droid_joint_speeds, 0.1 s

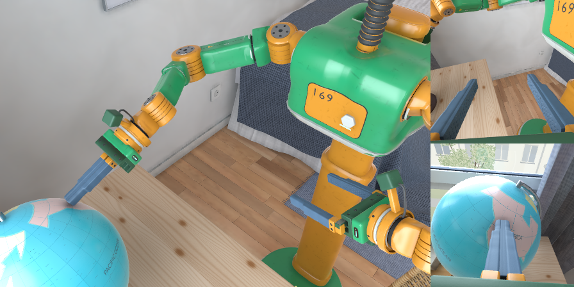R joints 68 49 -65 88 -154 49 55, 607 -249 1097, 91 -6 -40, -6 -100 0, 0. L joints 43 52 -27 100 -50 89 -61, 305 77 1119, -23 -90 -38, -97 24 2, 80. Torso joints 861. Camera 769 250 1673, -53 -49 -69, -68 73 1

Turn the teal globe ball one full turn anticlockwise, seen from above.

[-0.06, 0.18, -0.20, -0.75, 0.37, -0.92, -0.39, 1.00, 0.01, -0.03, -0.02, -0.08, -0.02, 0.03, -0.04, 0.00, 0.007]
